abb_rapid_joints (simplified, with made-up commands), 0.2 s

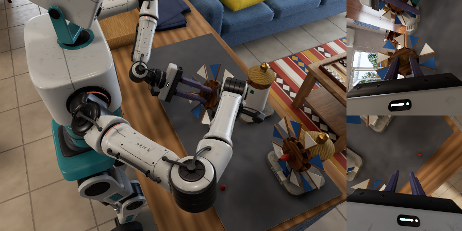R joints 119 62 -119 114 -80 82 108, 410 -301 978, 1 0 -100, -87 -50 0, 38. L joints 96 3 -117 125 11 -85 48, 445 -109 1005, 83 -43 -37, -48 -19 -85, 34. Torso joints 382. Base. Camera 78 -693 1770, 23 56 -79, 92 -38 -1
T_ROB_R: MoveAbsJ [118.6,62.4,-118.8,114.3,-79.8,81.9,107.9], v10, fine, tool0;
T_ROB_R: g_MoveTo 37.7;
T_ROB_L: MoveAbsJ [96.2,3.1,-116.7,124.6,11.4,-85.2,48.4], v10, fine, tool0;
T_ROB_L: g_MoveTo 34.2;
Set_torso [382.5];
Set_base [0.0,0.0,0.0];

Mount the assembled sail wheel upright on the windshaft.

T_ROB_R: MoveAbsJ [118.7,62.5,-118.8,114.3,-79.8,81.9,107.9], v10, fine, tool0;
T_ROB_L: MoveAbsJ [95.5,1.2,-125.3,121.4,-3.6,-86.5,47.9], v200, fine, tool0;
T_ROB_L: g_MoveTo 24.4;
Set_base [0.1,0.0,0.0];
